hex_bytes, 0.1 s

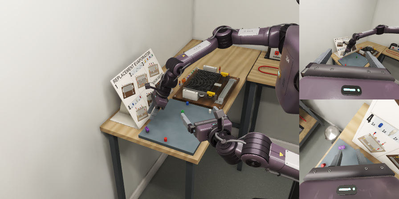R -38 945 1266, -47 88 -10, -21 0 98, 44. L 143 642 854, -29 7 95, 96 2 29, 110. Base. Camera 1045, -3 56 83, 100 5 0

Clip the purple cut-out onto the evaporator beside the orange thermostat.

82D79486883A8047959987FE7FD7FC800800800000800800800
